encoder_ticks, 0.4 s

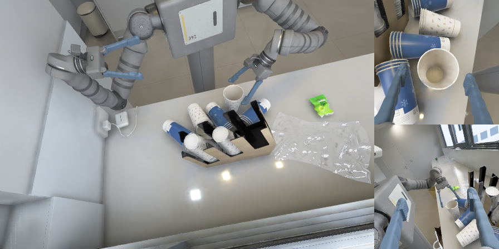R joints 24 38 44 129 -85 120 -39, 286 -278 418, 16 98 -12, 96 -18 -21, 124. L joints 41 43 -39 137 -131 106 -47, 353 66 133, 1 -58 -82, -100 -2 0, 118. Camera 825 -194 866, -47 0 -88, 28 95 -16
2321,2484,2552,3518,1076,3412,1609,124,2510,2539,1603,3611,552,3256,1516,118

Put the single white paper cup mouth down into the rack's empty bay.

2321,2484,2552,3518,1076,3412,1609,124,2481,2505,1558,3598,487,3232,1523,118
